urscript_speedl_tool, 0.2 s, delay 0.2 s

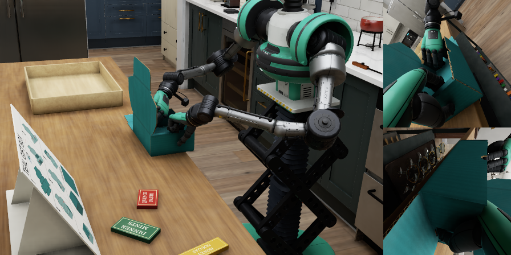R -153 681 1636, -73 64 -26, 34 1 -94, 0, tips 16 40 124, 22 52 126, 5 51 124, -12 50 120, -27 50 109. L -26 660 1455, -30 95 12, 39 24 -89, 5, tips 16 -40 122, 23 -59 123, 6 -60 123, -11 -45 59, -22 -42 51. Base. Camera 1552, 1 39 92, 100 -2 0

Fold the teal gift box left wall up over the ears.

speedl(in_tool([0.000, 0.000, 0.000, 0.00, 0.00, 0.00]), a=5) # right
rq_move(255) # right
set_thumb([0.000, 0.000, 0.000]) # right
set_index([0.000, 0.000, 0.000]) # right
set_middle([0.000, 0.000, 0.000]) # right
set_ring([0.000, 0.000, 0.000]) # right
set_little([0.000, 0.000, 0.000]) # right
speedl(in_tool([0.000, 0.000, 0.000, 0.08, 0.02, -0.03]), a=5) # left
rq_move(255) # left
set_thumb([0.000, 0.004, 0.005]) # left
set_index([0.000, 0.006, -0.002]) # left
set_middle([-0.005, 0.010, 0.000]) # left
set_ring([0.000, 0.000, 0.000]) # left
set_little([0.000, 0.000, 0.000]) # left
set_base([0.000, 0.000, 0.00])
